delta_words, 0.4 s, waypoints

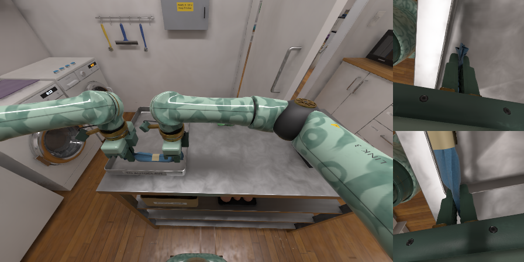R -68 394 260, 0 100 0, 0 0 100, 7. L -230 393 262, 0 100 -2, -1 2 100, 4. Base. Head 0 45. Camera 477, 0 71 71, 100 0 0

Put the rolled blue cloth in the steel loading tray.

R right 0 close 3 L left 1 tipaway 0 close 2 B499512500 E500500
